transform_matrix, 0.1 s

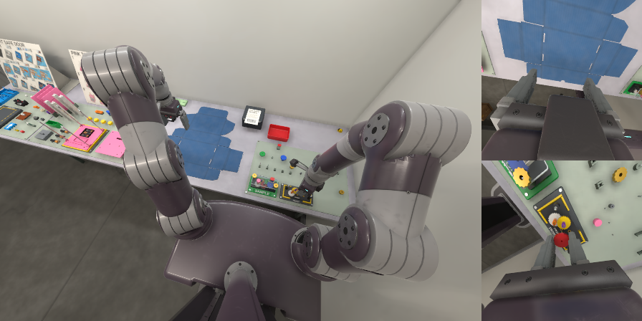R 299 -184 83, -1 0 -100, 94 -34 -1, 28. L 417 417 212, 0 0 -100, 0 -100 0, 94. Base. Camera 6 17 753, 48 12 -87, 24 -97 0
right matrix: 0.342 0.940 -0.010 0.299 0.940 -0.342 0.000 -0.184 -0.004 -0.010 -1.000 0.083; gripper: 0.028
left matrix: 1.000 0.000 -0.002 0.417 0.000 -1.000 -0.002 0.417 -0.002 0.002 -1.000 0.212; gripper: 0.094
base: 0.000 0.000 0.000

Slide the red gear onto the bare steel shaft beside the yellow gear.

right matrix: 0.342 0.940 -0.008 0.300 0.940 -0.342 0.000 -0.184 -0.002 -0.008 -1.000 0.078; gripper: 0.018
left matrix: 1.000 0.000 -0.001 0.417 0.000 -1.000 -0.001 0.417 -0.001 0.001 -1.000 0.212
base: 0.000 0.000 0.001
